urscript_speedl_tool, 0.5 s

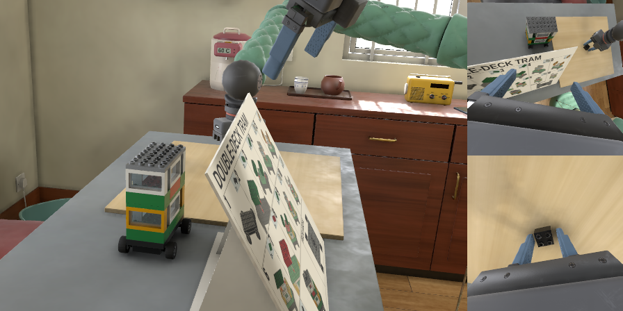R 29 411 1202, 0 100 0, 88 0 47, 45. L 88 91 750, -32 87 38, 54 -16 83, 110. Base. Camera 440, 2 30 95, 100 -5 0

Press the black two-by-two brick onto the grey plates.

speedl(in_tool([0.000, -0.002, 0.002, 0.00, 0.00, 0.00]), a=5) # right
rq_move(214) # right
speedl(in_tool([0.000, -0.001, 0.001, 0.00, 0.00, 0.00]), a=5) # left
rq_move(0) # left
set_base([0.000, 0.000, 0.000])
